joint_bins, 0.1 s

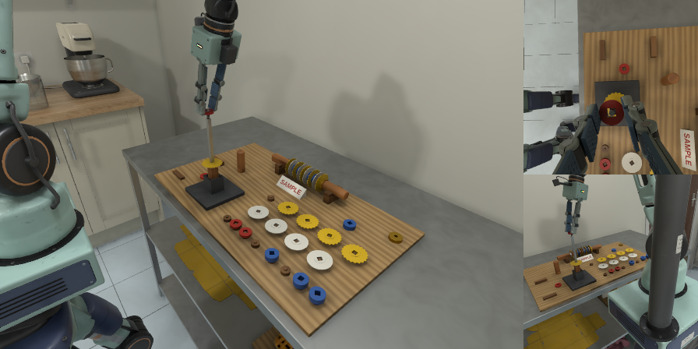R joints -40 13 -41 103 28 74 66, 444 120 284, -6 31 -95, 97 23 1, 30. Torso joints 393. Base. Camera 92 -548 510, 54 68 -50, 79 -62 1

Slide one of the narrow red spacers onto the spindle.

129 129 129 132 130 123 125 38 128 128 128 128
